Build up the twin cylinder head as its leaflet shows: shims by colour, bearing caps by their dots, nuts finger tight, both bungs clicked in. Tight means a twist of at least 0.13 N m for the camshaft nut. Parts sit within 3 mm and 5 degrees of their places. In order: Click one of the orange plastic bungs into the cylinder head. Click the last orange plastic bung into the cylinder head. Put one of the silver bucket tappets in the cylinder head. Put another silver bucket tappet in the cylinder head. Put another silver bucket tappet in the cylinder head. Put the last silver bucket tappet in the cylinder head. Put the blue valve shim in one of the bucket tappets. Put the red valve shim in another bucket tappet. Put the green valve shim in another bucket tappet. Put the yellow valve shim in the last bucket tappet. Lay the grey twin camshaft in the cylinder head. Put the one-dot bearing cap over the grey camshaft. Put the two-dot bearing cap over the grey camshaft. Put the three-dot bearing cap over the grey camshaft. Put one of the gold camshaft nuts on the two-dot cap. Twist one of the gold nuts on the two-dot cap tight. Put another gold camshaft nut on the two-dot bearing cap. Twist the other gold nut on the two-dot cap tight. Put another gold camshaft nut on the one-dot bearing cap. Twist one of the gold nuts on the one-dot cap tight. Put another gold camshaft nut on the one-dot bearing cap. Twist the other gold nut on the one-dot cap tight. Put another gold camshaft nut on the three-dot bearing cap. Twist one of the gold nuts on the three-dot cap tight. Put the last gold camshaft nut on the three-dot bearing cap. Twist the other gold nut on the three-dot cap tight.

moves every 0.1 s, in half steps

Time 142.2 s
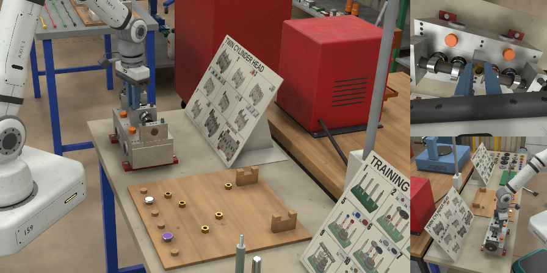C527 R450685649500600500437500577017e404571591

hold
hold
R500502500500546500500
R500500500500594500500
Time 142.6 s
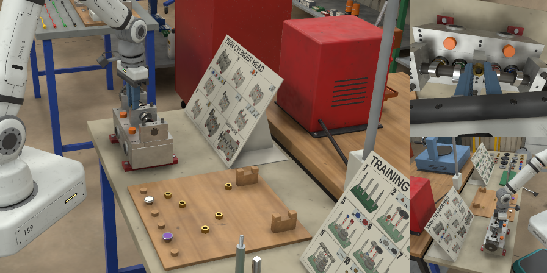C527 R450685649500600500454500589016e404571591

R500500500500616500500
R500500500500616500500
R500500500500616502500
R500500500500616502500
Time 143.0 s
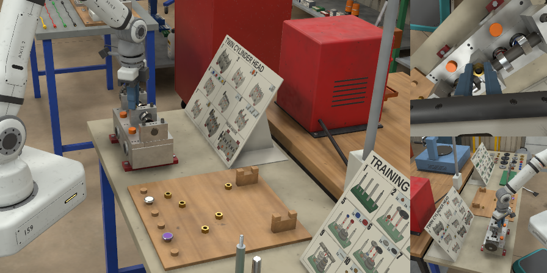C527 R450685650500600500536500593016e404571591

R500500500500616500500
R500500500500616500500
R500500500500616502500
R500500500500616500500
